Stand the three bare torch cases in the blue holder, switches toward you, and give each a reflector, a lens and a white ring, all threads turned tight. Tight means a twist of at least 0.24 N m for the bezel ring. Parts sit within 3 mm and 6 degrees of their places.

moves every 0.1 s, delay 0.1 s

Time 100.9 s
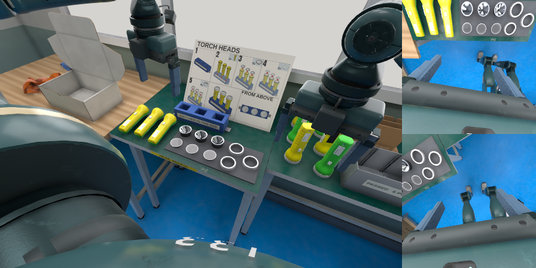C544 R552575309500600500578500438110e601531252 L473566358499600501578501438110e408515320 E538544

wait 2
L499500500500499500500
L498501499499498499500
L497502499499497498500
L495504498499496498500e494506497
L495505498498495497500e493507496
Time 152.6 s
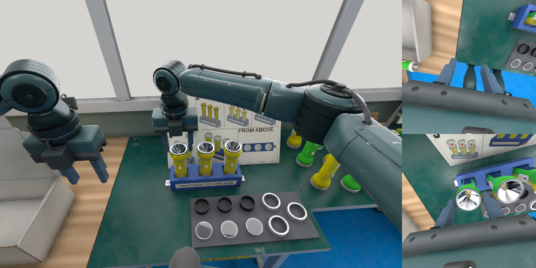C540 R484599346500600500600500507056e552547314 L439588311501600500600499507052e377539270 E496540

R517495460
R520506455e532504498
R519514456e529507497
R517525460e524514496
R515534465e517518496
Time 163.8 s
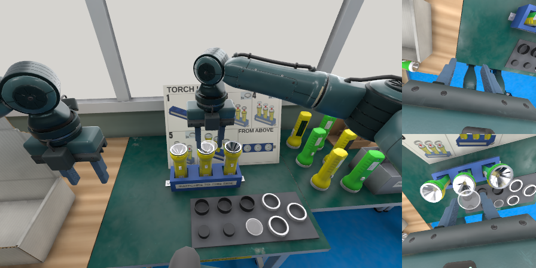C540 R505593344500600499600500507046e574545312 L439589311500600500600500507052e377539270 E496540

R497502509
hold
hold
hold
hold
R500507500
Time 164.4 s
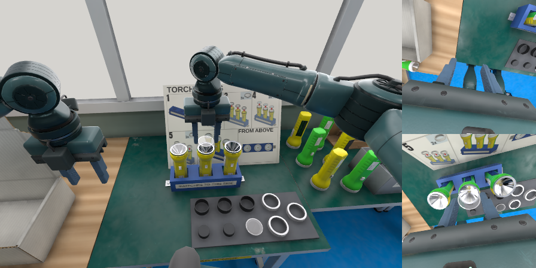C540 R503593348500600500600500507046e570545313 L439589311501600500600499507052e377539270 E496540

R500514500
R501514499
R500510499e501500500
R500506500e500500500
Re500501500
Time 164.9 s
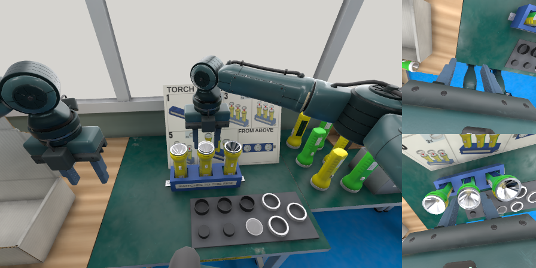C540 R503599348500600500600500507046e570547313 L439588311501600500600499507052e377539270 E496540

R500500500
hold
R500500500500500500510
hold
hold
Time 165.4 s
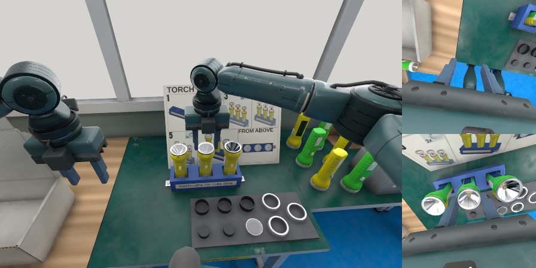C540 R503599348500600500600500507048e570548313 L439589311501600500600499507052e377539270 E496540

hold
R500498499
R504490495
R510482488
R520486474
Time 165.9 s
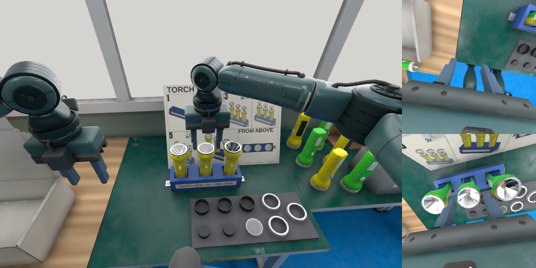C540 R505596346500600500600500507056e573546312 L439589311501600500600499507052e377539270 E496540

R530496462
R535506458e543501485
R533513459e542505482
R529524462e535512482
R526535466
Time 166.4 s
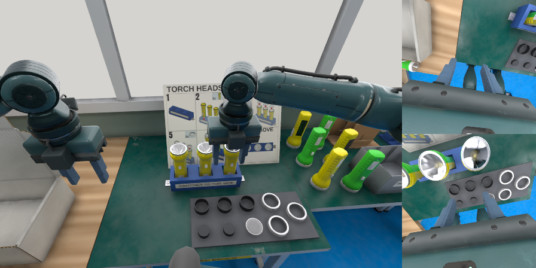C540 R521598326499600501600500507056e595549304 L439588311501600500600499507052e377539270 E496540

R525541469
R524542471
R521543474
R518543477
R512536484
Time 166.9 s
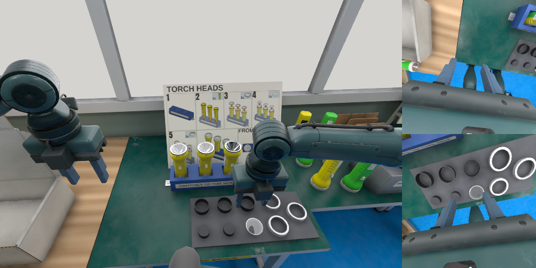C540 R534620310500600501600500507056e607559293 L439588311501600500600499507052e377539270 E496540

R507526491
R503514496
R501504499
hold
R500500500
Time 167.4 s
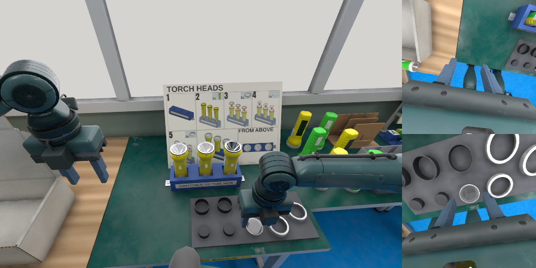C540 R536630307500600500600500507056e609562291 L439588311501600500600499507052e377539270 E496540

R500501500
R501506501
R501511501e498501501
R500513501
R500512502500499500500
hold
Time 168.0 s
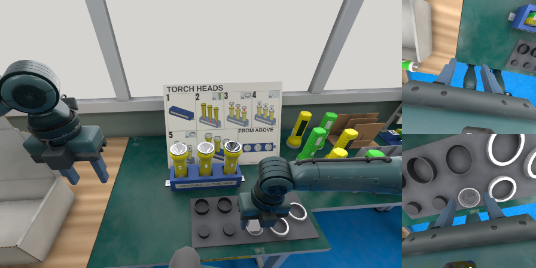C540 R537635307500600500600500507056e608564291 L439588311501600500600499507052e377539270 E496540

R500502500500500500500
hold
hold
R500500500500500500488
hold
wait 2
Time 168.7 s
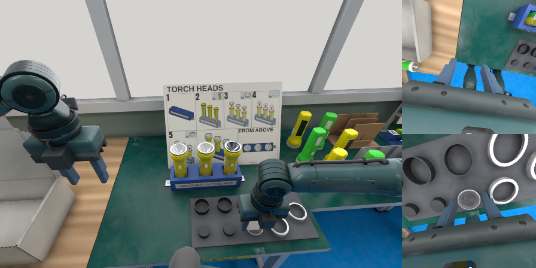C540 R537636307500600500600500507046e608564291 L439588311501600500600499507052e377539270 E496540

R500497501
R500486501
R500473502
R497461508
R495454517
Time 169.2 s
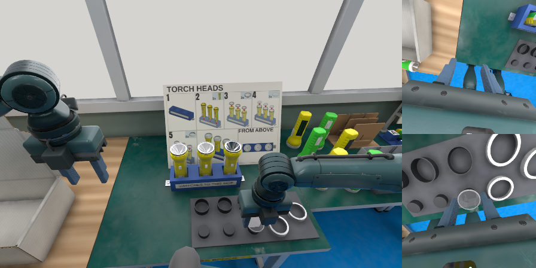C540 R537628308500600500600500507046e609559292 L439588311501600500600499507052e377539270 E496540

R492453524
R491455528e488479514
R491456529e487476514
R490457531
R489464535
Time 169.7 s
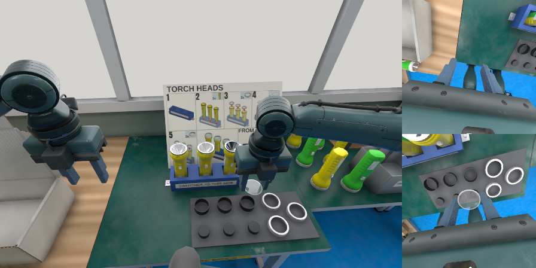C540 R533604320500600500600500508046e604550297 L439588311500600500600499507052e377539270 E496540

R488473540
R487487543
R486497543
R489501536
R492502527
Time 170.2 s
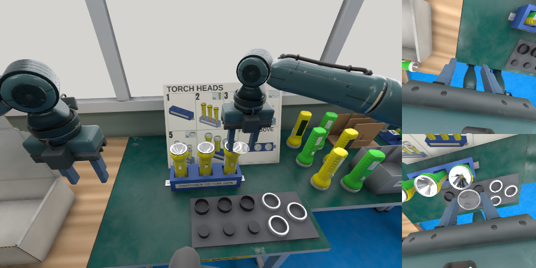C540 R526592342500600499600500508046e591545306 L439588311500600500600500507052e377539270 E496540

R496502515
hold
hold
hold
hold
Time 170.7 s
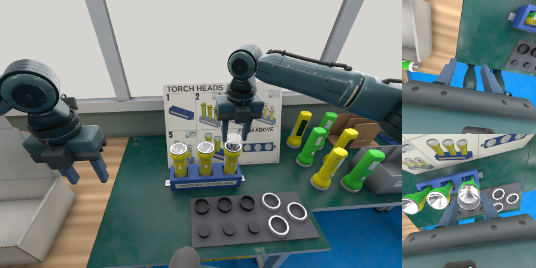C540 R524593349500600500600500508046e586545308 L439588311501600500600499507052e377539270 E496540

hold
R500507500
R500513499
R500514499
R500510500
R500505500
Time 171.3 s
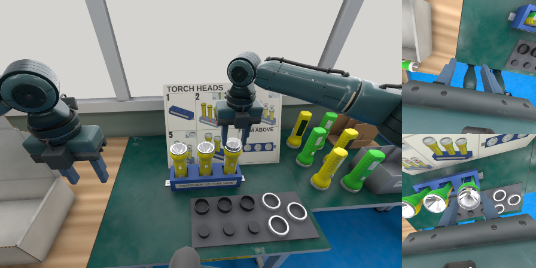C540 R524597349500600500600500508046e586547308 L439588311501600500600499507052e377539270 E496540

hold
hold
hold
R500500500500500500518
hold
hold
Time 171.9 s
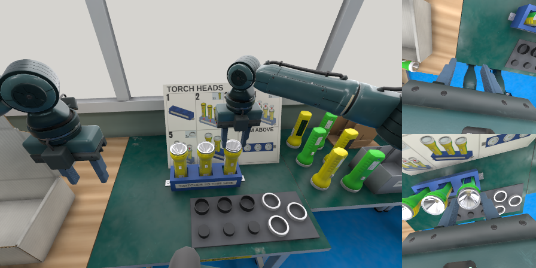C540 R524598349500600500600500508049e586548308 L439588311501600500600499507052e377539270 E496540

hold
hold
hold
R502495498
R506485495e508489497
R516483487
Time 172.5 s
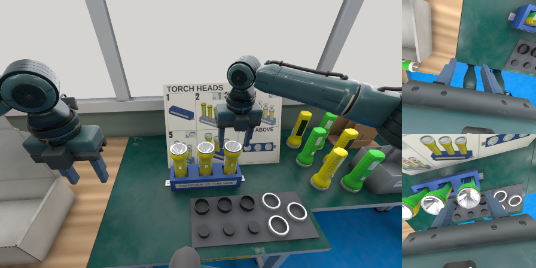C540 R524597348500600500600500508064e588546307 L439588311501600500600499507052e377539270 E496540

R530491476
R540498470
R542501468
R537511471
R530527476
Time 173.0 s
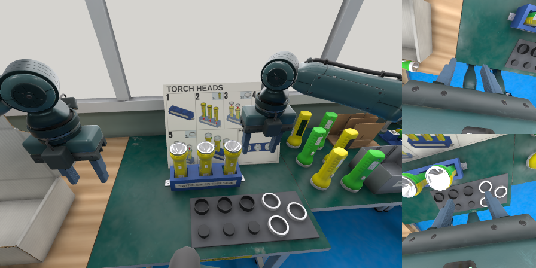C540 R542594335500600501600500508064e608546294 L439588311501600500600499507052e377539270 E496540

R521540483
R513548490
R507551494e505514493
R506552495
R506544496
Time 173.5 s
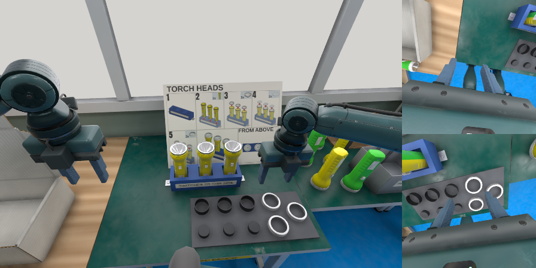C540 R551618328500600500600500508064e614555287 L439588311501600500600499507052e377539270 E496540

R504533496
R502520498
hold
R500501500
hold
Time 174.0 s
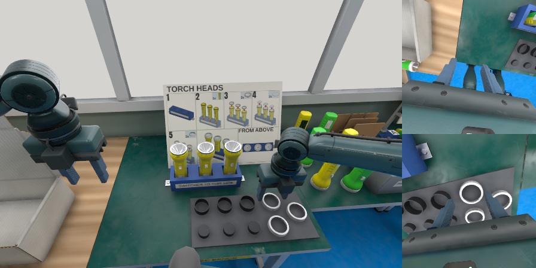C540 R553631327500600500600500507064e614559287 L439588311501600500600499507052e377539270 E496540

hold
R503507501
R506514502
R505517501
R501515500
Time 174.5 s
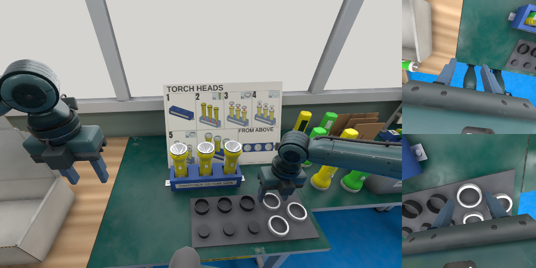C540 R554635327500600500600500507064e614560286 L439588311501600500600499507052e377539270 E496540

R499508500
R500502500
hold
R500500500
R500500500500500500494
hold
R500500500500500500494
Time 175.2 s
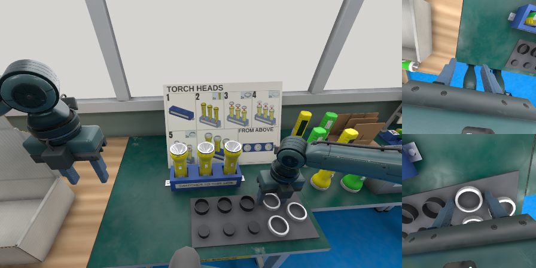C540 R554638327500600500600500507063e614561286 L439588311501600500600499507052e377539270 E496540

R500500500500500500494
hold
R500500500500500500494
hold
R500500500500500500494
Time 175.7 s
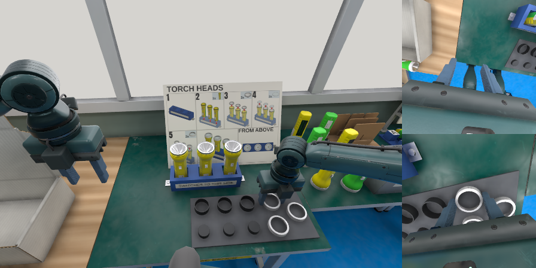C540 R554638327500600500600500507054e614561286 L439588311501600500600499507052e377539270 E496540

R500498500500499500500
R500488501501494501500
R499475501502487502500
R498464501502480502500
R497455503502476502500
R495451504502475503500e505480498
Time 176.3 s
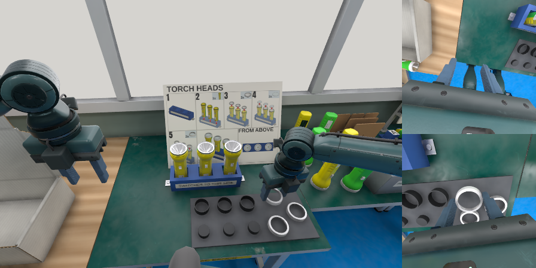C540 R554625328497600503595502531054e617555284 L439588311501600500600499507052e377539270 E496540

R494451505502474503500e503480500
R493451505503474503500e501481501
R491451506503473503500
R485459512503471503500
R476469518503470503500
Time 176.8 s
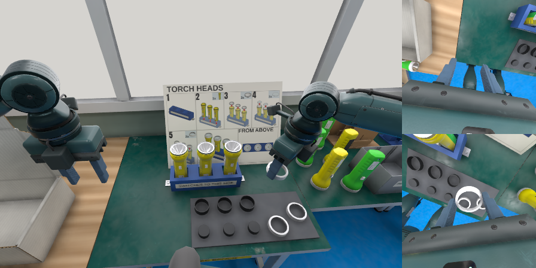C540 R550600330490599505572504569054e618547284 L439588311501600500600499507052e377539270 E496540

R469483524503472503500
R465494527503475503500
R465501527503476503500
R466502526503477503500
R472502522503482502500
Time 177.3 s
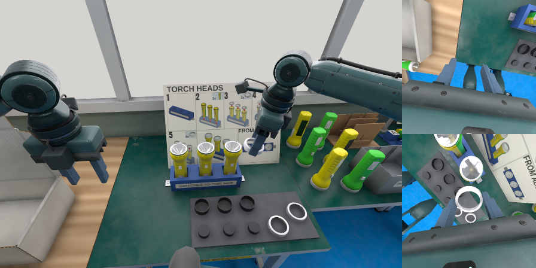C540 R534592342482598502527503596054e604546298 L439588311500600500600500507052e377539270 E496540

R480502515502488502500
R489501508502493501500
hold
hold
hold
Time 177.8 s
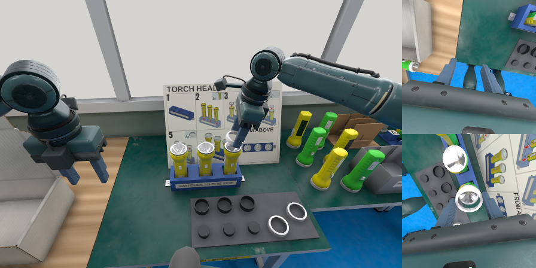C540 R524592350479598502506500600054e595547304 L439588311501600500600499507052e377539270 E496540

hold
hold
R500510499e500501500
R499518499e501505499
R497514499e498505501
R496505500e498502501
